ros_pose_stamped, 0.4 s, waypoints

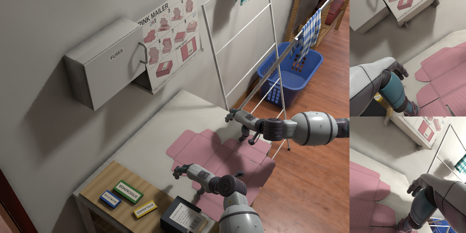R 691 -255 821, 34 -13 -93, 87 -34 37, 89, tips 22 3 153, 30 113 154, 6 113 154. L 692 118 821, 38 1 -93, -93 -1 -38, 88, tips 22 -4 153, 30 -113 154, 6 -112 154. Base. Camera 249 826 2094, 41 -55 -73, -80 -60 0
right_pose: {position: {x: 0.6914, y: -0.2553, z: 0.8207}, orientation: {x: 0.811, y: 0.554, z: 0.107, w: 0.154}}
right_gripper: {position: 0.0888}
right_thumb: {thumb_x: 0.0216, thumb_y: 0.0033, thumb_z: 0.1533}
right_index: {index_x: 0.0298, index_y: 0.1126, index_z: 0.1545}
right_middle: {middle_x: 0.0059, middle_y: 0.1125, middle_z: 0.1545}
left_pose: {position: {x: 0.6917, y: 0.1178, z: 0.8212}, orientation: {x: -0.698, y: 0.690, z: -0.134, w: 0.137}}
left_gripper: {position: 0.0883}
left_thumb: {thumb_x: 0.0216, thumb_y: -0.0037, thumb_z: 0.1535}
left_index: {index_x: 0.0297, index_y: -0.1126, index_z: 0.1545}
left_middle: {middle_x: 0.0060, middle_y: -0.1123, middle_z: 0.1544}
base: {forward: 0.0000, left: 0.0000, turn_left: 0.000}

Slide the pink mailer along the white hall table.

right_pose: {position: {x: 0.6760, y: -0.2504, z: 0.8188}, orientation: {x: 0.811, y: 0.554, z: 0.105, w: 0.155}}
right_gripper: {position: 0.0927}
right_thumb: {thumb_x: 0.0213, thumb_y: -0.0009, thumb_z: 0.1523}
right_index: {index_x: 0.0297, index_y: 0.1121, index_z: 0.1538}
right_middle: {middle_x: 0.0059, middle_y: 0.1129, middle_z: 0.1545}
left_pose: {position: {x: 0.6768, y: 0.1231, z: 0.8181}, orientation: {x: -0.697, y: 0.691, z: -0.133, w: 0.138}}
left_gripper: {position: 0.0926}
left_thumb: {thumb_x: 0.0210, thumb_y: 0.0011, thumb_z: 0.1528}
left_index: {index_x: 0.0297, index_y: -0.1121, index_z: 0.1538}
left_middle: {middle_x: 0.0060, middle_y: -0.1128, middle_z: 0.1544}
